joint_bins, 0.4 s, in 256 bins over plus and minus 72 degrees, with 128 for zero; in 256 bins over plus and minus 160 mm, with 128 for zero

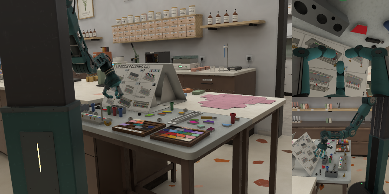R joints 3 29 70 -31 -100 -56, 589 -75 81, 37 2 -93, 54 80 24, 24, tips 0 -20 136, 17 10 137, -18 10 136. Torso joints 811. Base. Camera -947 -469 362, 97 13 -18, 13 -99 -5

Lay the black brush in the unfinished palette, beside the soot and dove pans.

122 127 128 136 162 75 42 128 128 128 128 128 128 128 128 128 128 128 128 128
